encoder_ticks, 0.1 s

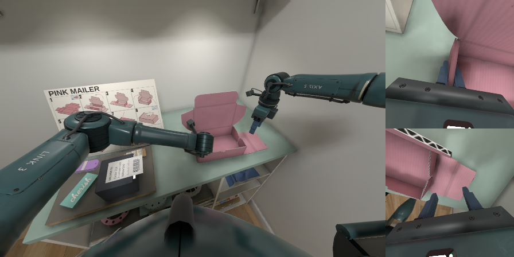R joints 106 48 -120 81 -74 74 -15, 524 -320 100, -2 4 -100, 68 -73 -4, 60. L joints 80 3 -107 90 -141 82 -73, 507 -39 24, 64 9 -77, 14 -99 0, 9. Torso joints 360. Base. Camera 112 -6 494, 73 -5 -68, -7 -100 0
3254,2594,678,2971,1209,2889,1875,60,2956,2086,833,3073,447,2979,1220,9,360,0,0,2048

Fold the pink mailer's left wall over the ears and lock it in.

3249,2591,676,2947,1222,2883,2022,60,2956,2108,817,3104,429,2995,1244,9,360,0,0,2048
